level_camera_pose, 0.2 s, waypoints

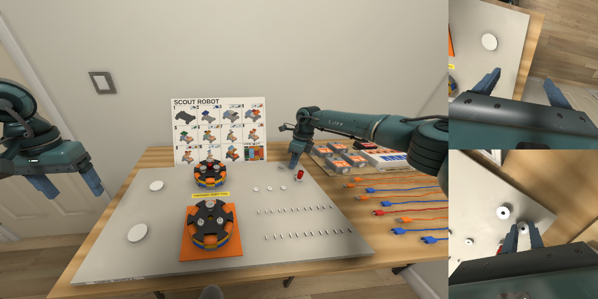R 290 384 497, 0 100 0, 64 0 76, 22. L -347 267 243, 0 100 0, -100 0 -8, 90. Base. Head -4 32. Camera 425, 0 53 85, 100 0 0
R572596374500600500564500576022 L413567311500600500400500492090 B500500500 E500500

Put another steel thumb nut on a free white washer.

R562586367500600500525500597013 L413567310500600500400500490090 B499500500 E501501
